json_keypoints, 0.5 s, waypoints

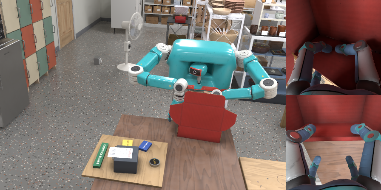R 426 -130 81, 0 -1 -100, 63 -78 0, 88, tips 0 -51 123, 51 0 123, 0 50 123, -50 0 123. L 451 128 38, 58 15 -80, -61 -56 -55, 16, tips 0 14 116, 13 0 117, 0 -15 118, -12 0 117. Base. Camera 1880 -166 940, -89 -11 -45, -14 99 4
{"right": {"points": [426.2, -129.8, 201.2, 391.7, -88.6, 81.1, 460.0, -172.3, 81.4], "thumb": [0.0, -51.3, 123.4], "index": [50.8, 0.0, 123.2], "middle": [0.0, 50.2, 123.2], "ring": [-50.2, 0.0, 123.0]}, "left": {"points": [381.7, 109.4, 133.5, 440.4, 117.6, 27.7, 462.3, 137.6, 47.3], "thumb": [0.0, 14.0, 116.1], "index": [13.0, 0.0, 117.2], "middle": [0.0, -14.9, 118.0], "ring": [-12.3, 0.0, 116.9]}, "base": [0.0, 0.0, 0.000]}

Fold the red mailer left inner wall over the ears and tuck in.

{"right": {"points": [427.3, -128.8, 201.4, 392.5, -88.0, 81.1, 461.6, -171.5, 81.7], "thumb": [0.0, -51.9, 123.3], "index": [50.6, 0.0, 123.5], "middle": [0.0, 50.9, 123.1], "ring": [-50.9, 0.0, 123.0]}, "left": {"points": [381.7, 109.0, 120.2, 438.6, 117.1, 13.0, 462.9, 138.6, 34.6], "thumb": [0.0, 18.0, 121.0], "index": [12.4, 0.0, 119.4], "middle": [0.0, -14.0, 119.3], "ring": [-13.6, 0.0, 119.7]}}
